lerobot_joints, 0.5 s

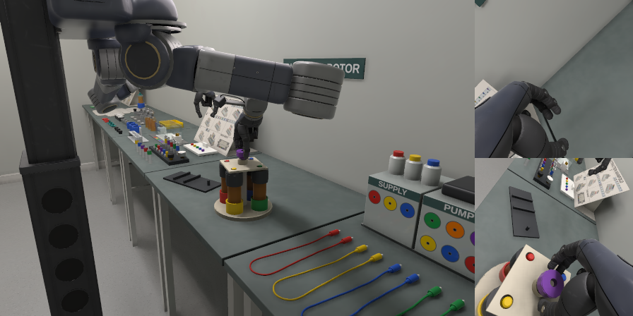R joints 38 79 -97 108 80 -51 -5, 398 -8 972, 0 -2 -100, 27 96 -2, 45, tips 15 17 124, 24 77 125, 6 76 125, -10 41 64, -22 40 58. L joints 86 64 -70 106 68 -77 1, 454 378 1033, 0 0 -100, -99 16 0, 36, tips 15 -21 124, 24 -72 126, 6 -73 125, -10 -40 66, -21 -39 60. Torso joints 627. Base. Camera -102 -842 1245, 48 83 -29, 87 -50 -1
{"right_j1.pos": 38.2, "right_j2.pos": 79.2, "right_j3.pos": -96.8, "right_j4.pos": 108.0, "right_j5.pos": 80.1, "right_j6.pos": -50.8, "right_j7.pos": -4.6, "right_grip.pos": 47, "right_thumb_x.pos": 15.1, "right_thumb_y.pos": 16.8, "right_thumb_z.pos": 124.1, "right_index_x.pos": 24.1, "right_index_y.pos": 77.2, "right_index_z.pos": 125.2, "right_middle_x.pos": 6.4, "right_middle_y.pos": 76.3, "right_middle_z.pos": 125.0, "right_ring_x.pos": -10.1, "right_ring_y.pos": 40.8, "right_ring_z.pos": 64.5, "right_little_x.pos": -21.5, "right_little_y.pos": 39.6, "right_little_z.pos": 57.9, "left_j1.pos": 86.2, "left_j2.pos": 64.4, "left_j3.pos": -70.4, "left_j4.pos": 105.9, "left_j5.pos": 67.7, "left_j6.pos": -77.0, "left_j7.pos": 1.5, "left_grip.pos": 38, "left_thumb_x.pos": 14.6, "left_thumb_y.pos": -21.2, "left_thumb_z.pos": 123.9, "left_index_x.pos": 23.7, "left_index_y.pos": -72.4, "left_index_z.pos": 125.6, "left_middle_x.pos": 6.1, "left_middle_y.pos": -72.7, "left_middle_z.pos": 125.2, "left_ring_x.pos": -9.9, "left_ring_y.pos": -40.2, "left_ring_z.pos": 66.1, "left_little_x.pos": -21.2, "left_little_y.pos": -38.8, "left_little_z.pos": 59.7, "t1.pos": 626.8, "forward.pos": 0.0, "left.pos": 0.0, "turn_left.pos": 0.0}

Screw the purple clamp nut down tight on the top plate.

{"right_j1.pos": 27.0, "right_j2.pos": 75.6, "right_j3.pos": -88.0, "right_j4.pos": 85.7, "right_j5.pos": 109.5, "right_j6.pos": -75.8, "right_j7.pos": -68.9, "right_grip.pos": 36, "right_thumb_x.pos": 15.1, "right_thumb_y.pos": 21.8, "right_thumb_z.pos": 124.1, "right_index_x.pos": 24.1, "right_index_y.pos": 72.2, "right_index_z.pos": 125.2, "right_middle_x.pos": 6.4, "right_middle_y.pos": 72.3, "right_middle_z.pos": 125.0, "right_ring_x.pos": -10.1, "right_ring_y.pos": 39.8, "right_ring_z.pos": 65.8, "right_little_x.pos": -21.4, "right_little_y.pos": 38.6, "right_little_z.pos": 59.2, "left_j1.pos": 86.3, "left_j2.pos": 64.4, "left_j3.pos": -70.4, "left_j4.pos": 106.0, "left_j5.pos": 67.8, "left_j6.pos": -77.0, "left_j7.pos": 1.5, "left_grip.pos": 38, "left_thumb_x.pos": 14.7, "left_thumb_y.pos": -21.0, "left_thumb_z.pos": 123.9, "left_index_x.pos": 23.7, "left_index_y.pos": -72.3, "left_index_z.pos": 125.6, "left_middle_x.pos": 6.1, "left_middle_y.pos": -72.7, "left_middle_z.pos": 125.2, "left_ring_x.pos": -10.0, "left_ring_y.pos": -40.6, "left_ring_z.pos": 65.5, "left_little_x.pos": -20.9, "left_little_y.pos": -38.8, "left_little_z.pos": 59.7, "t1.pos": 626.8, "forward.pos": -0.2, "left.pos": 0.1, "turn_left.pos": 0.0}
